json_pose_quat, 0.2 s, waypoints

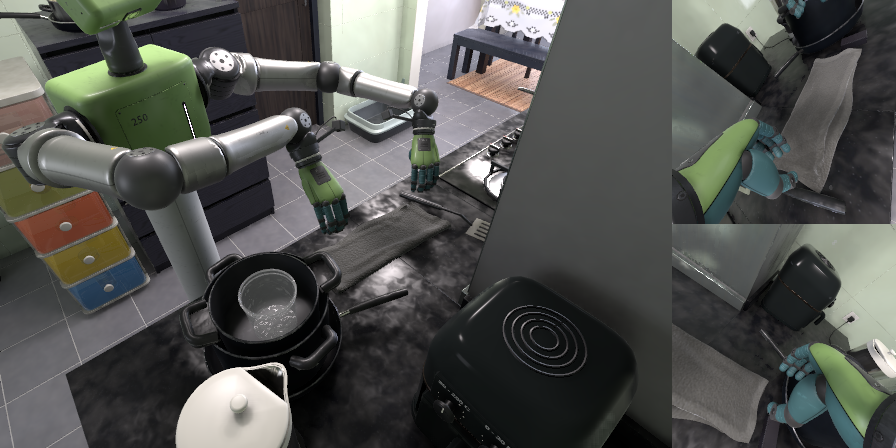R 505 108 1047, 0 0 -100, 94 -33 0, 50, tips 15 15 124, 21 79 126, 4 79 125, -13 80 122, -28 82 109. L 560 431 964, 1 -1 -100, -54 84 -1, 30, tips 15 -24 124, 21 -69 125, 4 -69 125, -12 -70 121, -27 -72 109. Camera 917 -414 1659, -44 58 -69, 81 59 -3
{"right": {"position": [0.505, 0.108, 1.047], "rotation": [0.000, -0.817, -0.577, -0.001], "gripper": 0.050, "thumb": [0.015, 0.015, 0.124], "index": [0.021, 0.079, 0.126], "middle": [0.004, 0.079, 0.125], "ring": [-0.013, 0.080, 0.122], "little": [-0.028, 0.082, 0.109]}, "left": {"position": [0.560, 0.431, 0.964], "rotation": [0.003, -0.282, 0.959, -0.007], "gripper": 0.030, "thumb": [0.015, -0.024, 0.124], "index": [0.021, -0.069, 0.125], "middle": [0.004, -0.069, 0.125], "ring": [-0.012, -0.070, 0.121], "little": [-0.027, -0.072, 0.109]}}

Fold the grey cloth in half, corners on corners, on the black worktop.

{"right": {"index": [0.021, 0.080, 0.126], "little": [-0.027, 0.082, 0.109]}, "left": {"position": [0.558, 0.400, 0.940], "rotation": [0.009, -0.283, 0.959, -0.018], "thumb": [0.015, -0.024, 0.125], "middle": [0.004, -0.070, 0.125], "ring": [-0.012, -0.069, 0.122], "little": [-0.028, -0.071, 0.109]}}
